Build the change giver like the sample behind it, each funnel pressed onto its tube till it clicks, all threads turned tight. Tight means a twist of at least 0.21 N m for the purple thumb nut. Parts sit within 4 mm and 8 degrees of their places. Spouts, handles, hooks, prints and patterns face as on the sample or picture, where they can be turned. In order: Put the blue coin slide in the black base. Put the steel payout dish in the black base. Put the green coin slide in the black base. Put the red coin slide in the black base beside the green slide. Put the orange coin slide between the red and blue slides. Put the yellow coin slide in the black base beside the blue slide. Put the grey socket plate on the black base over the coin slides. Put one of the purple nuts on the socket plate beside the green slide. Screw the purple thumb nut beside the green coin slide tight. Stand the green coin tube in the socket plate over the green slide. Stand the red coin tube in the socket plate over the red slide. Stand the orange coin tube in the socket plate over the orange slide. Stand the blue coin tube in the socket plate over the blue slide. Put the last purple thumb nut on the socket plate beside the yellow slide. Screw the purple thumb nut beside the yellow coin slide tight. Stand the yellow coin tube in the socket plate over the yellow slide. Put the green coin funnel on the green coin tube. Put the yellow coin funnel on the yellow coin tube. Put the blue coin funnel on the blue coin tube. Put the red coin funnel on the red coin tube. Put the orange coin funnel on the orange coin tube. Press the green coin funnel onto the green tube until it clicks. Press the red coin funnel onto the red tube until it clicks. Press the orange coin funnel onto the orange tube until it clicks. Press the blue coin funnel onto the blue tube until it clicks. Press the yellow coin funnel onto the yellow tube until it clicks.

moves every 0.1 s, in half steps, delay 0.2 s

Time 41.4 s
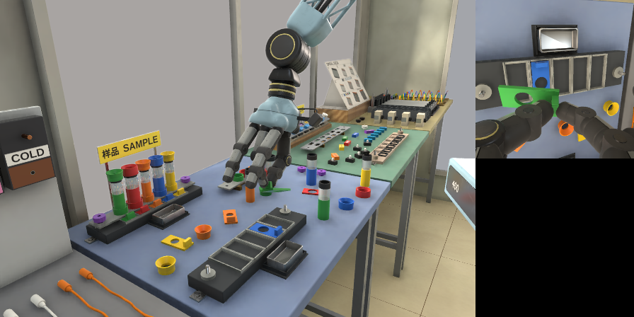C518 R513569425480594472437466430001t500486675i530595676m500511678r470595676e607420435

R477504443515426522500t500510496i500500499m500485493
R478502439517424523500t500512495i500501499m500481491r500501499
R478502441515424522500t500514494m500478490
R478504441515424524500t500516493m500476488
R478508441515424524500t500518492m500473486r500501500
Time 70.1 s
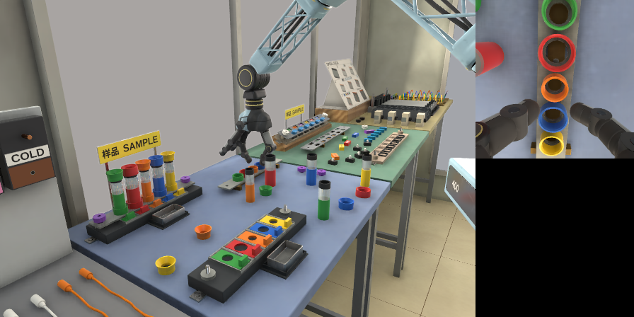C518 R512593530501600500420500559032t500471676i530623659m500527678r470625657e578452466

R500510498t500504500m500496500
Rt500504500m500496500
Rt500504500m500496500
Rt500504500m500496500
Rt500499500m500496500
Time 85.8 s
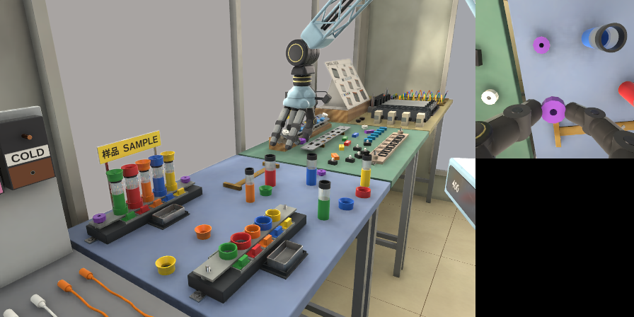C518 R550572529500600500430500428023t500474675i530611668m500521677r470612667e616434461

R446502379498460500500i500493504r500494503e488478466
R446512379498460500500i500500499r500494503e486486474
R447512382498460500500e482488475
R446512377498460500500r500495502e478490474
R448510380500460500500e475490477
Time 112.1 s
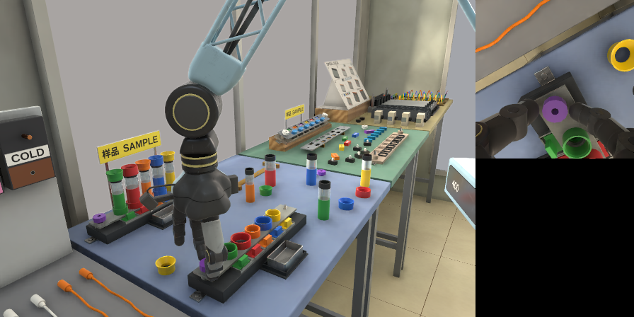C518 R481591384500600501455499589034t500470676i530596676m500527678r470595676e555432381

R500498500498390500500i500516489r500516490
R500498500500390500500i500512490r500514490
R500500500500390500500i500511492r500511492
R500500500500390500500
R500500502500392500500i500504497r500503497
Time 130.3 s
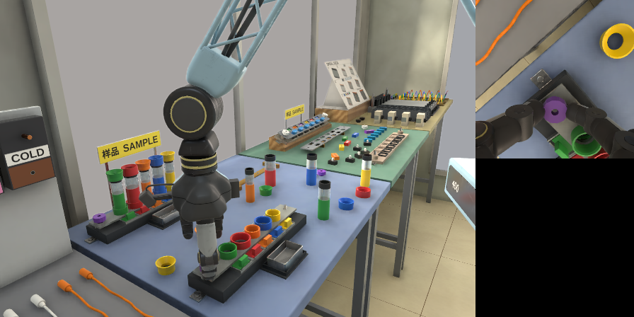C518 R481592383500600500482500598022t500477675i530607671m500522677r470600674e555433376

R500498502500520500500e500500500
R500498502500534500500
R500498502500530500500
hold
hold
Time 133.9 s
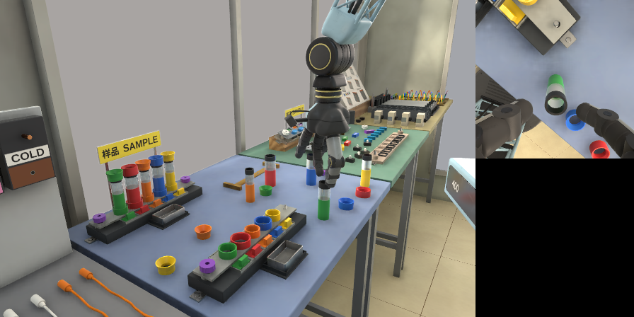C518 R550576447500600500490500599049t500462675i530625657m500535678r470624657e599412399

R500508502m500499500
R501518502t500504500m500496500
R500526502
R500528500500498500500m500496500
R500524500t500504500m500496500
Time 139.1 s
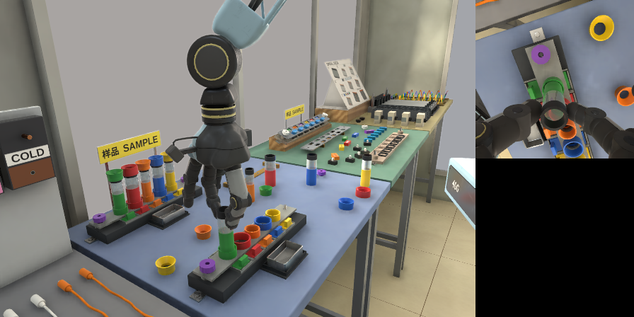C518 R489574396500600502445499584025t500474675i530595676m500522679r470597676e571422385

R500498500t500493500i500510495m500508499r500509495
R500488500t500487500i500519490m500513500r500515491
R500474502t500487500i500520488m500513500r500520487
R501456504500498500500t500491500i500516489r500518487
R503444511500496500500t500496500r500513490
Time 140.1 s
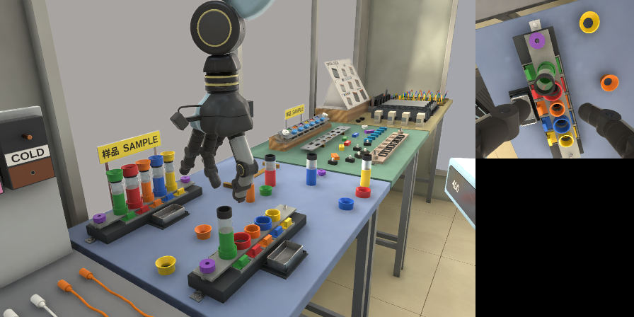C518 R492560404499600502440498580055t500460676i530614666m500538678r470623658e581417387

R533512624500472500500
R535514624502470500500i500506495
R533514624500470498500
R533514624500470498500
R533514624500472500500i500505496
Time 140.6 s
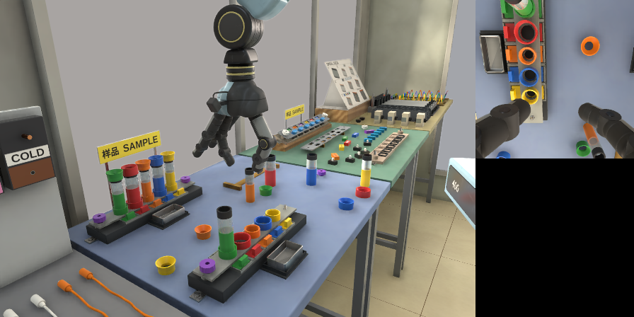C518 R499560431500600501423499564055t500460676i530616664m500538678r470625657e584417398

R534514622502472500500i500505496
R531514623502470500500i500505496
R531514623502470499500i500504496
R533514624500470498500
R532514619500472500500i500503497
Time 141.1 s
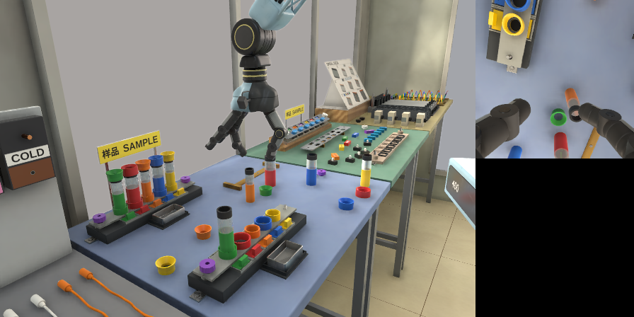C518 R509564465500600500408500539055t500460676i530622659m500538678r470625657e582420412

R531516617500472500500i500505496
R529522608502474500500
R525530597502478500500i500503497
R519538571502484500500
R512540542500490500500
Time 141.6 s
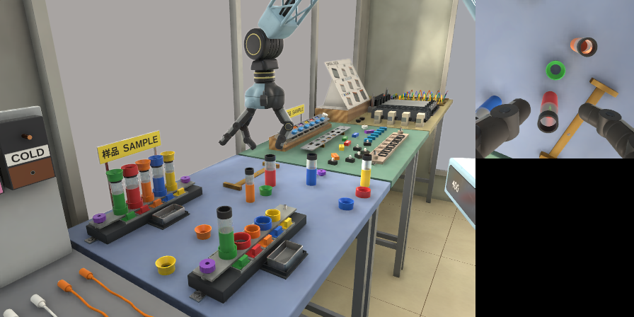C518 R518568495501600499401501515055t500460676i530624657m500538678r470625657e580427429

R504528517
hold
R500500500502500500500
hold
Rt500501500m500499500
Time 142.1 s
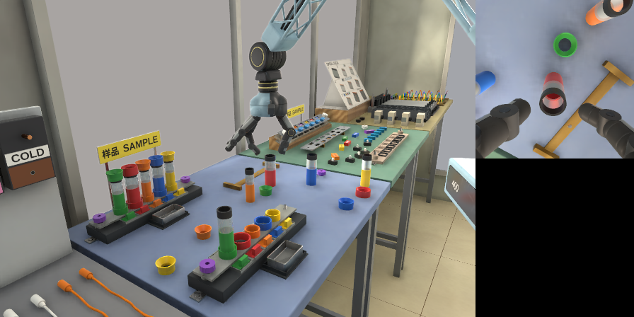C518 R521576506501600499400501506055t500460676i530625657m500538678r470625657e578432438

R502508499t500505500m500496500
R504518499502500500500
R502528500m500496500
R500530500t500505500m500496500
R500526500t500505500m500496500
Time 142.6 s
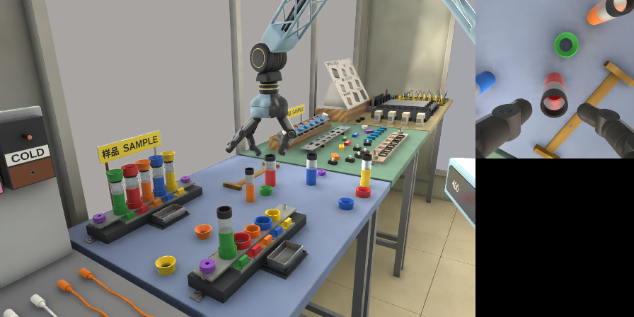C518 R522576506501600500400501506051t500462676i530625657m500536678r470625657e578432438

R500520500m500496500
R500510500t500504500m500496500
Rt500504500m500496500
Rt500504500m500496500
Rt500504500m500496500
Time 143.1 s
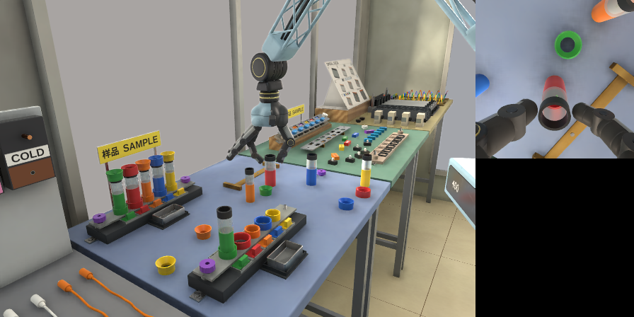C518 R522583506501600500400501506038t500468676i530625657m500530678r470625657e576434440

Rt500504500m500496500
R500496500t500503499i500499501m500496499
R500472498t500511496i500494505m500483494r500497503
R499444496t500519493i500493506m500470488r500493506
R496410483t500521492i500493506m500467486r500491507
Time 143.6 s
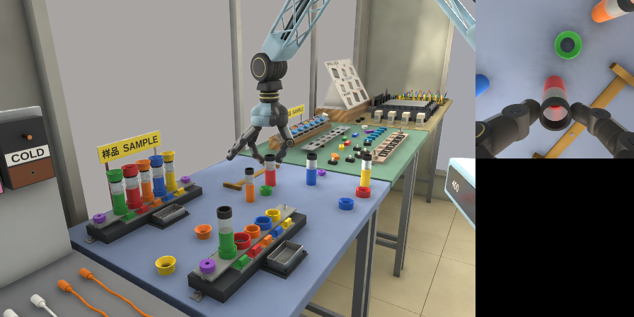C518 R522582506501600500400500506031t500472676i530625657m500527678r470625657e576434440

R493394463t500522492i500492506m500467486r500492506
R486402431i500492506r500492506
R479426404500498500500i500492506r500492505
R473458384i500492505r500492505
R473480378498498500500i500492505r500492505
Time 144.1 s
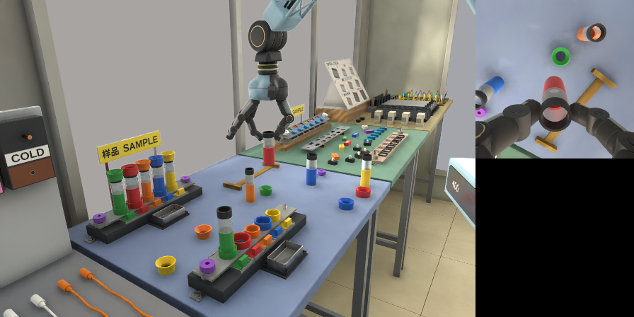C518 R520560496500600501400500506027t500474675i530613666m500525677r470613666e584425428

R474492374i500492505r500492505
R472496373498498500500i500492505r500492505
R470496371i500493504r500493504
R470496371i500496502
R472496373
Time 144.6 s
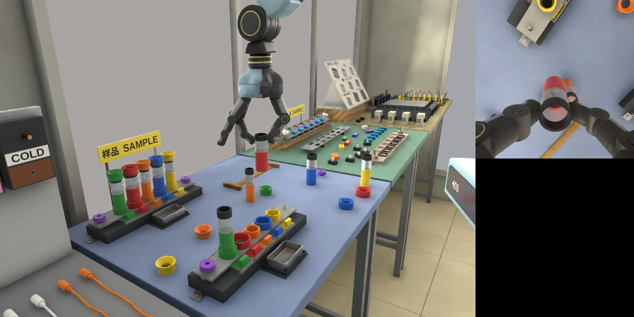C518 R512556465500600501400500504027t500474675i530602674m500525677r470601674e589418412

R474496374498498500500
R472496373i500498500r500498500
R472498373498498501500
R471502375
R475510385500498502500i500498501r500498501
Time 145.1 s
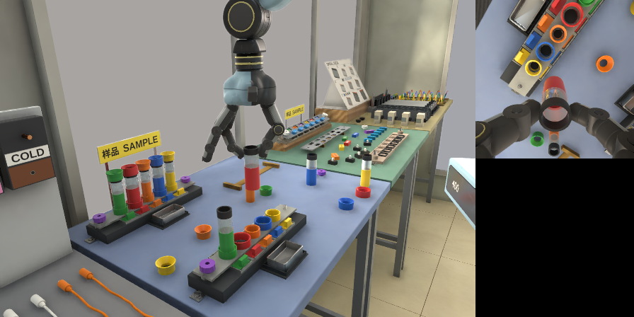C518 R504555432500600501400500504027t500474675i530597675m500525677r470597675e591415401

R478530400
R481548419
R488558450
R494556476
R500536494
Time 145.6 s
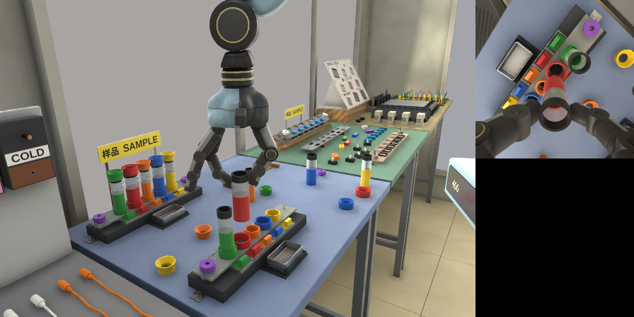C518 R497562407499600501400499503027t500474675i530595676m500525677r470595676e586416395

hold
hold
hold
R498504500
R498506500
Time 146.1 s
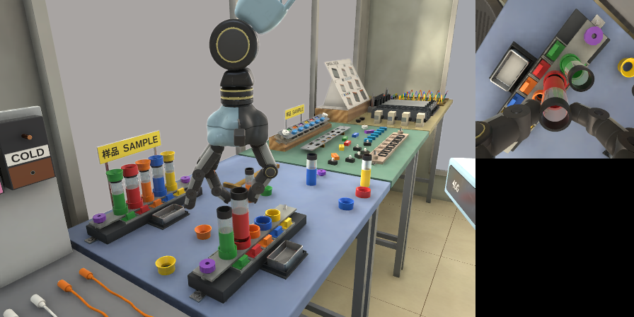C518 R497568405499600501400499502027t500474675i530595676m500525677r470595676e581418395

R498512500
R500516500
R500518500
R500516500
R500518500
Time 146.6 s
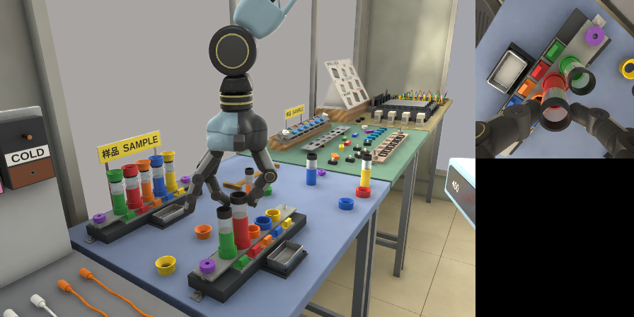C518 R497571405499600501400499502027t500474675i530595676m500525677r470595676e579419395

R500520500
R500516500
hold
hold
hold
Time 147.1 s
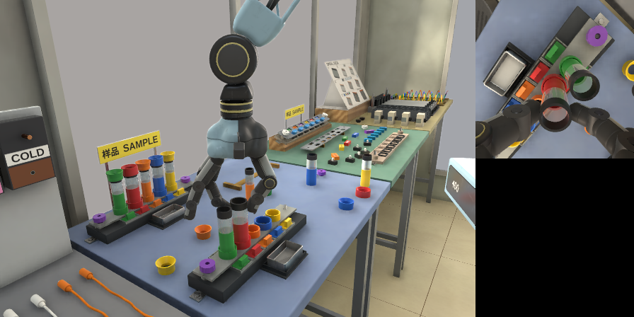C518 R496574405499600501400499502027t500474675i530595676m500525677r470595676e577420396

Rt500511496m500483494
R500502500t500501500m500499500
Rt500499500m500501500
hold
Rt500499500
Rt500499500m500500499
Rt500495500i500502499m500504500r500502499
R500498500t500492500i500515492m500507500r500515492
R500488500i500517491m500507501r500517491
R500474502t500496500i500517490m500504501r500520488
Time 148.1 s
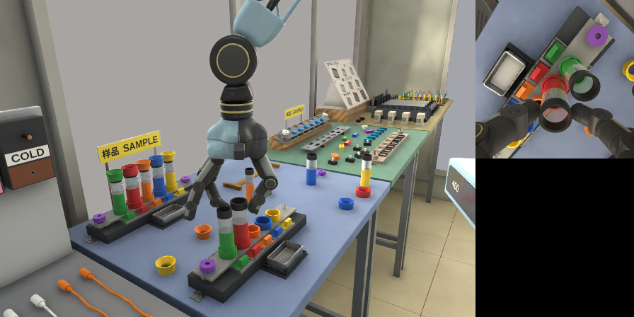C518 R497574405499600501400499502033t500471675i530595676m500528677r470595676e577420396

R501460513i500516489r500516489
R502454532i500513490r500513490
R505462569498502500500i500510492
R508478607499504498500r500505496
R511496630500506498500i500503497
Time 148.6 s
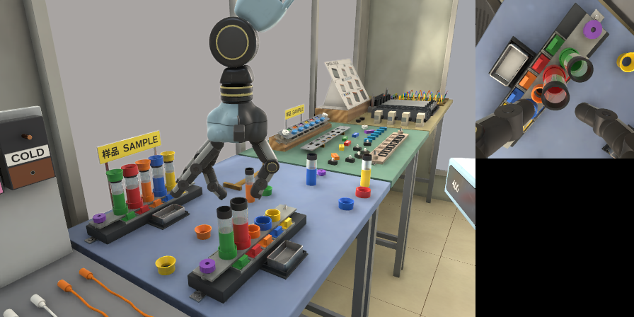C518 R497566409499600501400499502046t500464675i530622660m500534678r470621660e581418396

R510508632500506498500
R511514630500504500500
R510516632500504500500i500503497r500501499
R512516633500506500500
R511516629502506499500
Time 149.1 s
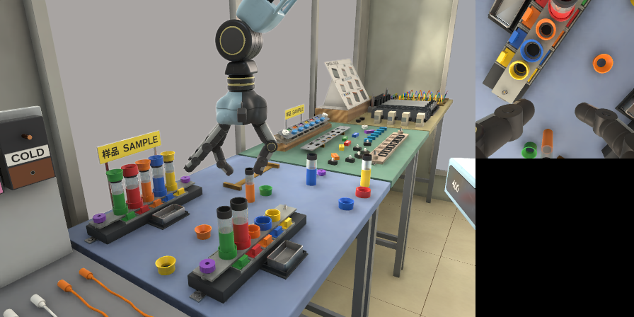C518 R500566441500600500400500507046t500464675i530622660m500534678r470623658e581419406

R509520622502504499500r500502498
R507524611502504500500
R508532584500504500500
R505536555
R502526525
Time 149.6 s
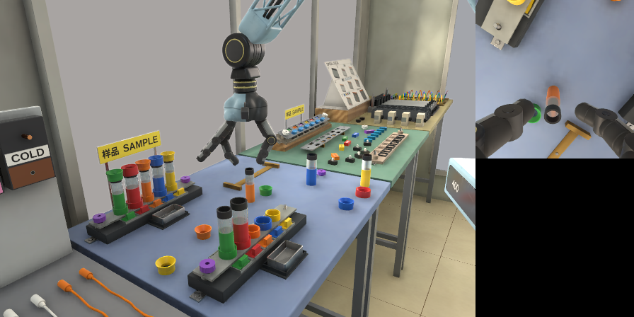C518 R503571472500600499401500511046t500464675i530622659m500534678r470623659e576425420

R500510508
hold
hold
R500508500502500500500t500501500i500503498m500498500r500502498
R502518500t500504500m500495500
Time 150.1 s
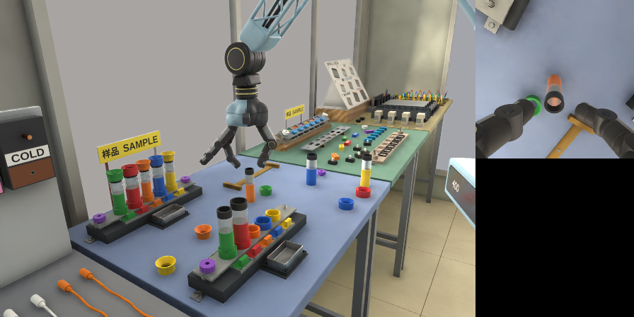C518 R504576477501600499401501511046t500464675i530622659m500534678r470623659e573429426

R502528499
R500530500t500504500m500495500
R500526500t500504500m500495500
R500518500t500504500m500495500
R500510500t500504500m500495500
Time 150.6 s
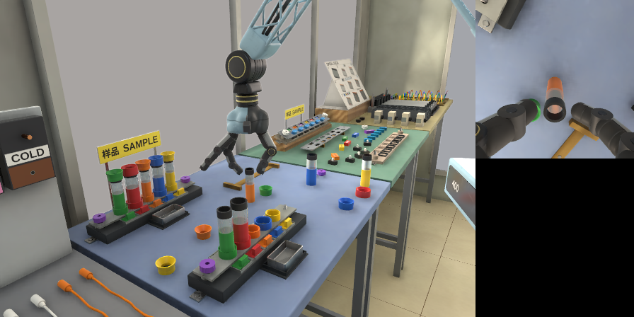C518 R504581477501600500401500511037t500468675i530624657m500529678r470622660e571430427

Rt500504500m500495500
Rt500504500m500495500
Rt500504501m500495500
Rt500504501m500495500
R500496498t500502499m500495498
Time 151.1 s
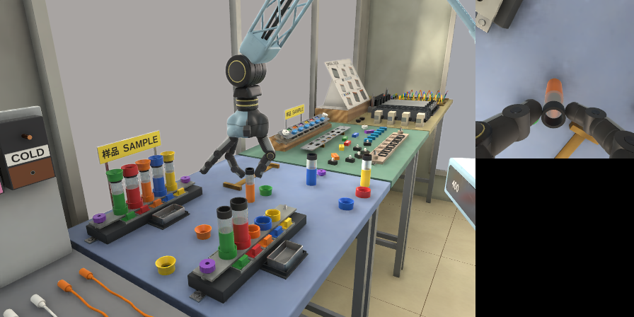C518 R504583477500600500401500511025t500474675i530625657m500522678r470622660e570431428

R500480492t500510496i500495505m500482493r500499500
R501460478t500518492i500493506m500470486r500496503
R501448445t500522491i500493506m500468484r500493506
R501450414t500522491i500491507m500467484r500494505
R500460393500498500500i500493505r500495503
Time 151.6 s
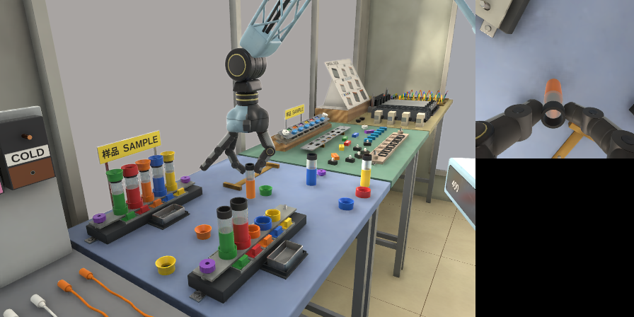C518 R504578474500600500401500511019t500476675i530620661m500519677r470616664e572429425

R502470385i500495503r500495503
R502476383i500498501r500497502
R500478383
R500480385
R501482387500498502500
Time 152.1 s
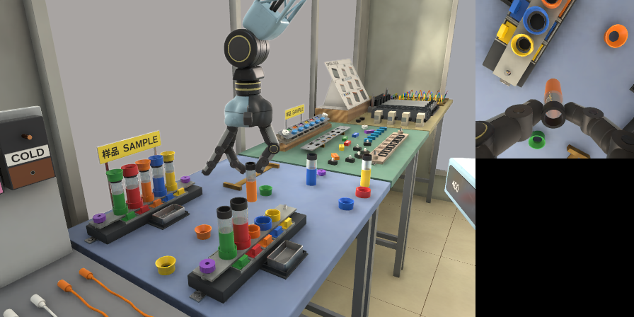C518 R504569446500600501401500511019t500476675i530604673m500519677r470604673e580421410

R502486391
R500492399
R499508421
R499518446
R500516473
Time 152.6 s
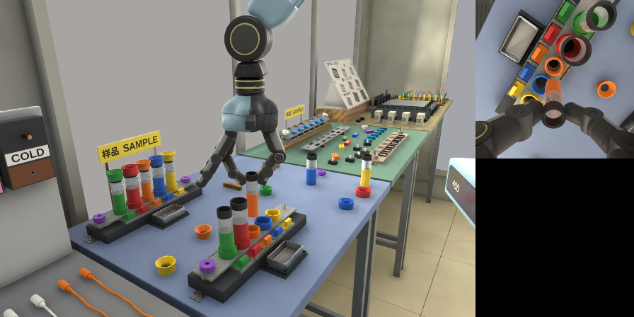C518 R503566419499600501400499510019t500476675i530603673m500519677r470606672e586416398

hold
hold
hold
hold
R498502501
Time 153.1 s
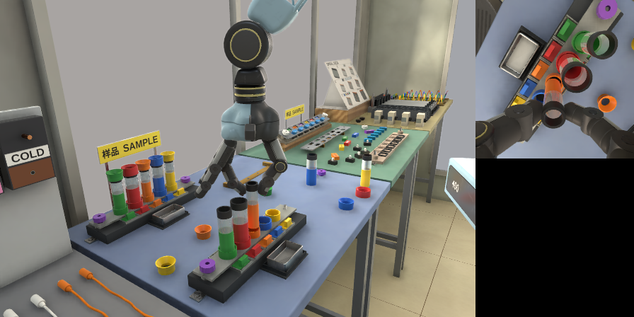C518 R503568414499600501400499510019t500476675i530603673m500519677r470606672e585416396

R496506501
R496512501
R498516500
R500518500
R502518500
R502518500
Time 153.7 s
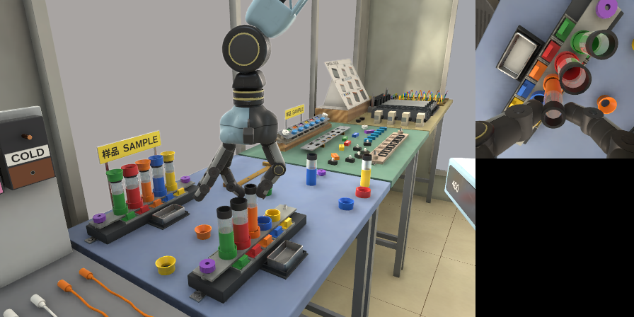C518 R502570414499600501400499510019t500476675i530603673m500519677r470606672e583417397

R500520500
R500516500
hold
hold
hold
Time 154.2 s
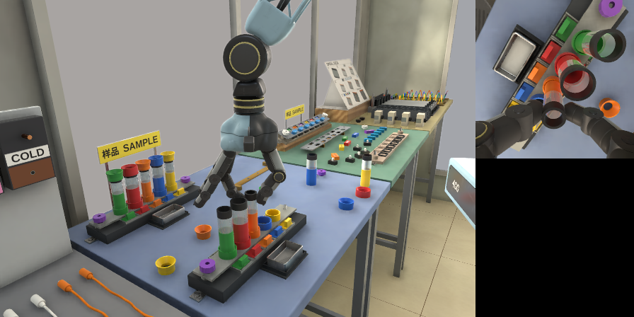C518 R502574414499600501400499510019t500476675i530603673m500519677r470606672e580418398

Rt500511496i500503498m500483493r500501499
R500502500t500501500i500501500m500499500r500501500
Rt500499500m500501500
Rr500502499
R502502500t500499500
Rt500499500m500501500
Rt500495500i500503498m500505500r500503498
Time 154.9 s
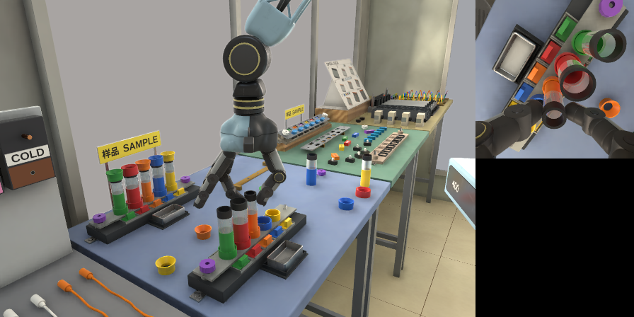C518 R502574414499600501400499510022t500475675i530603674m500521678r470605672e580418398

R500498500t500489500i500512492m500512500r500510493
R500488500t500486501i500516488m500515500r500513490
R501474502i500515489r500512490
R504460507t500494500i500510492m500506500r500509492
R510452519t500499500i500509492r500509492
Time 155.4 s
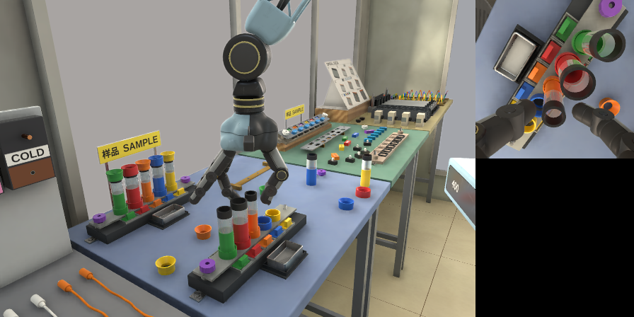C518 R503573414499600501400499510045t500464676i530615666m500533678r470615665e581418397

R527456550i500505496r500508493
R545466583i500504496r500507494
R556484605i500504496r500503497
R559498610i500502498r500503497
R559508610500500498500r500505496
